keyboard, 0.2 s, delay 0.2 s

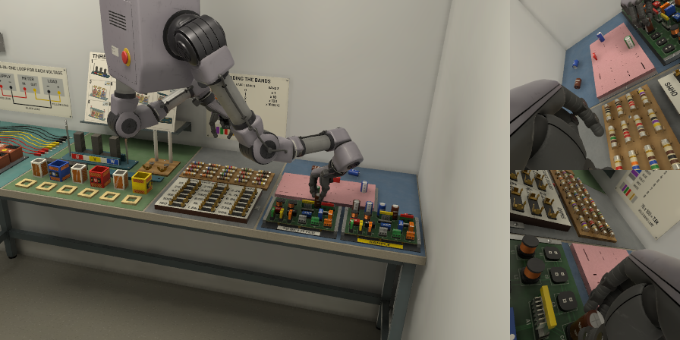R 246 799 1517, -3 100 4, -50 -4 86, 15, tips 15 31 124, 22 61 125, 5 62 125, -12 43 55, -28 40 50. L -102 686 1783, 0 100 1, -100 0 0, 21, tips 15 -21 124, 23 -71 125, 5 -43 74, -11 -40 66, -27 -37 59. Base. Camera 844, 1 42 91, 100 -3 0

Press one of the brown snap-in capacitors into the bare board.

R> a2 f5 s1 x15 thumb 0 1 -1
